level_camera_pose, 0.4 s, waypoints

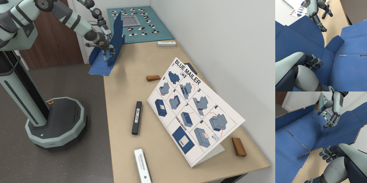R -189 615 926, 0 100 -2, 30 2 95, 66, tips 13 0 105, 17 79 105, 3 79 105, -10 79 103. L -221 616 1129, 0 100 0, -74 0 68, 60, tips 12 -3 105, 17 -76 106, 4 -75 105, -10 -76 102. Base. Camera 1511, 1 71 70, 100 -1 0
R453654482500600498530502595066t500500500i500500500m500500500r500500500 L445654532500600500426500568060t500500500i500500500m500500500r500500500 B500500500

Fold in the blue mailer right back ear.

R452657490500600498510502599066t500501500i500499500m500500501 L442653543500600500411500545060m500501500
